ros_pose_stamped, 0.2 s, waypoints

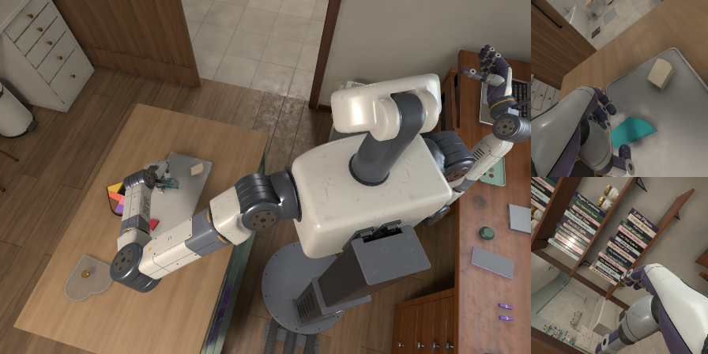R 347 -492 467, 87 48 9, 48 -88 3, 96, tips 15 -12 123, 21 106 124, 4 106 125, -13 107 122, -28 104 102. L 427 496 30, 0 1 -100, -95 31 0, 32, tips 15 -14 108, 16 -79 109, 6 -44 74, -10 -40 66, -22 -40 59. Base. Camera -196 283 1164, 43 -12 -90, -26 -97 1
right_pose: {position: {x: 0.3470, y: -0.4920, z: 0.4673}, orientation: {x: -0.651, y: -0.178, z: -0.717, w: 0.172}}
right_gripper: {position: 0.0960}
right_thumb: {thumb_x: 0.0149, thumb_y: -0.0120, thumb_z: 0.1231}
right_index: {index_x: 0.0211, index_y: 0.1056, index_z: 0.1242}
right_middle: {middle_x: 0.0039, middle_y: 0.1063, middle_z: 0.1253}
right_ring: {ring_x: -0.0125, ring_y: 0.1067, ring_z: 0.1216}
right_little: {little_x: -0.0281, little_y: 0.1044, little_z: 0.1022}
left_pose: {position: {x: 0.4270, y: 0.4956, z: 0.0302}, orientation: {x: -0.587, y: 0.810, z: 0.002, w: 0.003}}
left_gripper: {position: 0.0323}
left_thumb: {thumb_x: 0.0154, thumb_y: -0.0143, thumb_z: 0.1082}
left_index: {index_x: 0.0156, index_y: -0.0792, index_z: 0.1089}
left_middle: {middle_x: 0.0063, middle_y: -0.0438, middle_z: 0.0742}
left_ring: {ring_x: -0.0098, ring_y: -0.0400, ring_z: 0.0657}
left_little: {little_x: -0.0217, little_y: -0.0396, little_z: 0.0594}
base: {forward: 0.0000, left: 0.0000, turn_left: 0.000}

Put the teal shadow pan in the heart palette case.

right_pose: {position: {x: 0.3468, y: -0.4914, z: 0.4676}, orientation: {x: -0.651, y: -0.178, z: -0.717, w: 0.172}}
left_pose: {position: {x: 0.4277, y: 0.4934, z: 0.0254}, orientation: {x: -0.589, y: 0.808, z: 0.000, w: 0.002}}
left_thumb: {thumb_x: 0.0153, thumb_y: -0.0142, thumb_z: 0.1083}
left_index: {index_x: 0.0155, index_y: -0.0794, index_z: 0.1089}
left_middle: {middle_x: 0.0063, middle_y: -0.0432, middle_z: 0.0735}
left_ring: {ring_x: -0.0098, ring_y: -0.0406, ring_z: 0.0650}
left_little: {little_x: -0.0215, little_y: -0.0396, little_z: 0.0595}
base: {forward: -0.0001, left: 0.0000, turn_left: 0.000}
